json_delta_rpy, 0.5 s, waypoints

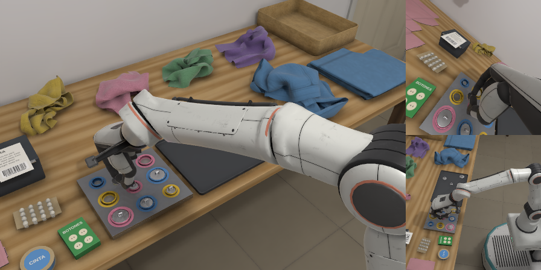R 704 34 839, -1 0 -100, 98 -18 -1, 0, tips 25 55 154, 26 77 157, 10 63 92, -15 59 82, -31 59 74. Camera 138 383 1529, 50 -57 -65, -74 -67 2

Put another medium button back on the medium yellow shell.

{"arm": {"position": {"x": 2.3, "y": 33.3, "z": -12.2}, "rotation": {"roll": -0.1, "pitch": -0.3, "yaw": -8.1}, "thumb": {"thumb_x": 0.5, "thumb_y": 3.1, "thumb_z": -1.6}, "index": {"index_x": 0.5, "index_y": -3.0, "index_z": -1.8}, "middle": {"middle_x": 0.0, "middle_y": -0.5, "middle_z": 0.7}, "ring": {"ring_x": -0.2, "ring_y": -0.3, "ring_z": -0.1}, "little": {"little_x": 0.6, "little_y": 0.0, "little_z": -0.2}}}
